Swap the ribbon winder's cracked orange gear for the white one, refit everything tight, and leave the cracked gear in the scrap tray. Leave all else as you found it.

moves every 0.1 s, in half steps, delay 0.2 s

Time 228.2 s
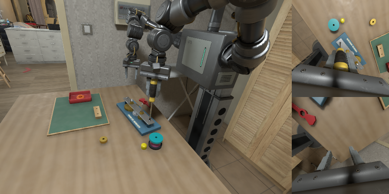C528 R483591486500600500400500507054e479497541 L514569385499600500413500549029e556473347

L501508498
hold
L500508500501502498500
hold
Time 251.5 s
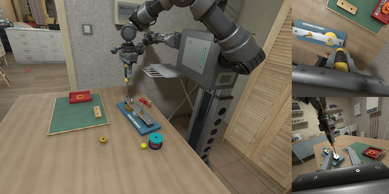C528 R473561484486505401401500514045e514534604 L482569434499600500443500582029e533472400

L501488498501458498500
L501490498500416500500
L500496500500388500500
L500500500500382500500
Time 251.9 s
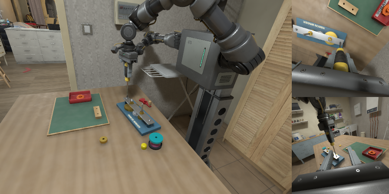C528 R473561484486505401401500514045e514534604 L482567434500600500430500571029e532472399

L498500499500382500500
L501500498500382500500
L501500498500382500500
L503500500500382500500
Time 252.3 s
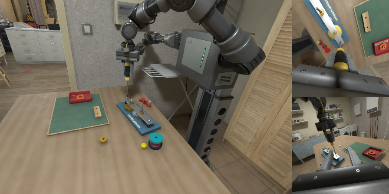C528 R473561484486505401401500514045e514534604 L482567434500600500400500500029e529477395

L500500500500382500500
L500500500500382500500
L500500500500382500500e490518493
L501500498500382500500e496506499
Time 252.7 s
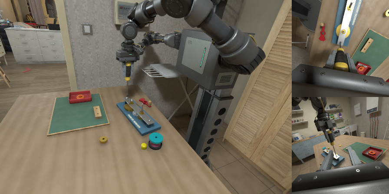C528 R473561484486505401401500514045e514534604 L482567434500600500430500429029e527482392

L503498500500382500500e499500502
L502498501500382500500e499500502
L502498501500382500500e500498503
L500500500500382500500e499500502
